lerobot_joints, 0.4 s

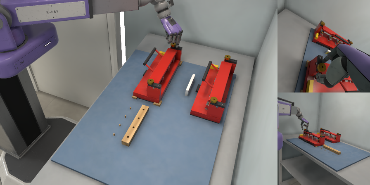R joints -47 87 184 -34 -74 72, 605 468 127, -2 0 -100, 95 -33 -2, 15, tips 15 23 122, 16 73 123, 7 33 76, -8 29 69, -18 31 60. Torso joints 668. Base. Camera 944 -554 820, -33 64 -69, 89 46 0
{"j1.pos": -47.4, "j2.pos": 86.8, "j3.pos": 184.3, "j4.pos": -34.2, "j5.pos": -74.0, "j6.pos": 72.2, "grip.pos": 16, "thumb_x.pos": 15.0, "thumb_y.pos": 22.5, "thumb_z.pos": 121.7, "index_x.pos": 15.7, "index_y.pos": 72.5, "index_z.pos": 123.3, "middle_x.pos": 6.8, "middle_y.pos": 32.9, "middle_z.pos": 75.9, "ring_x.pos": -8.3, "ring_y.pos": 29.3, "ring_z.pos": 69.3, "little_x.pos": -17.6, "little_y.pos": 30.8, "little_z.pos": 59.6, "t1.pos": 668.0, "forward.pos": 0.0, "left.pos": 0.0, "turn_left.pos": 0.0}

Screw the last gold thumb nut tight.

{"j1.pos": -39.6, "j2.pos": 86.4, "j3.pos": 134.9, "j4.pos": -4.1, "j5.pos": -50.0, "j6.pos": 7.7, "grip.pos": 18, "thumb_x.pos": 15.1, "thumb_y.pos": 21.1, "thumb_z.pos": 121.8, "index_x.pos": 15.9, "index_y.pos": 73.4, "index_z.pos": 122.9, "middle_x.pos": 5.8, "middle_y.pos": 35.6, "middle_z.pos": 85.5, "ring_x.pos": -8.4, "ring_y.pos": 31.0, "ring_z.pos": 76.0, "little_x.pos": -17.7, "little_y.pos": 32.4, "little_z.pos": 69.9, "t1.pos": 668.1, "forward.pos": -0.1, "left.pos": 0.0, "turn_left.pos": 0.0}
